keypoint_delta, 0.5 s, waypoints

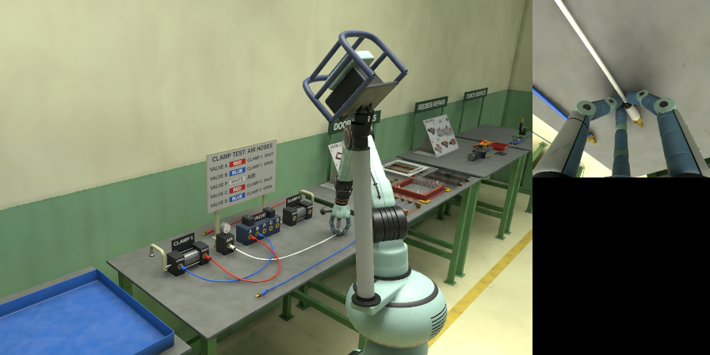R 366 917 1897, 0 100 0, 28 0 96, 11, tips 0 -7 147, 15 8 147, -14 8 147. Base. Camera 932, 1 32 95, 100 -3 0

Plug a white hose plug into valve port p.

R500490499504500513496500491t500516492i482490490m517490490 B500500500
